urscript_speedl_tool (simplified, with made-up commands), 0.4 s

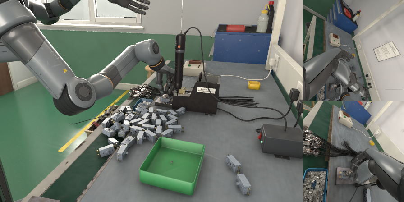R 60 364 973, 2 100 2, 77 -3 64, 14, tips 17 31 124, 25 62 125, 6 62 125, -13 41 67. L -53 0 1088, 77 18 -62, -52 -39 -76, 96, tips 17 13 122, 29 -106 123, 6 -107 125, -18 -107 121. Camera 431, 0 39 92, 100 0 0

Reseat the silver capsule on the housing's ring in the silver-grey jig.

right: speedl(in_tool([-0.001, -0.008, -0.005, -0.30, -0.04, 0.00]), a=5)
right: rq_move(169)
right: set_thumb([0.000, -0.023, 0.000])
right: set_index([0.003, 0.027, 0.001])
right: set_middle([0.000, 0.023, 0.000])
right: set_ring([0.000, 0.000, 0.000])
left: speedl(in_tool([0.000, 0.000, 0.000, 0.00, 0.00, 0.00]), a=5)
left: rq_move(0)
left: set_thumb([0.000, 0.000, 0.000])
left: set_index([0.000, 0.000, 0.000])
left: set_middle([0.000, 0.000, 0.000])
left: set_ring([0.000, 0.000, 0.000])
